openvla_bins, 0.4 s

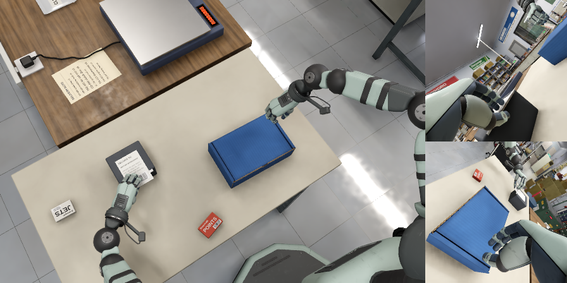R 210 -74 1186, 7 33 94, -94 34 -5, 13, tips 13 27 104, 18 52 105, 3 53 105, -10 54 102. L -229 129 1159, 16 -33 93, -21 91 35, 12, tips 13 -27 104, 18 -51 105, 3 -51 105, -11 -50 103. Base. Camera 1210, 3 -37 -93

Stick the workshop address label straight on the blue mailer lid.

128 128 128 128 128 128 43 128 128 128 128 128 128 128 128 128 128 128 128 129 128 126 128 128 128 0 128 125 128 128 132 128 128 132 128 128 131 127 128 128 128
